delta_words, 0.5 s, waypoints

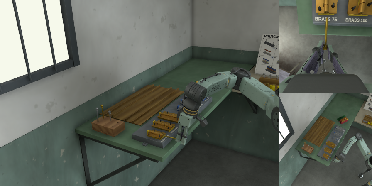R 145 714 1168, -22 97 14, 55 0 84, 11. Base. Camera 768, -2 38 92, 100 6 0

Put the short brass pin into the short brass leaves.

R left 7 down 1 away 4 tipaway 1 ccw 1 tipleft 2 close 4 B500500500
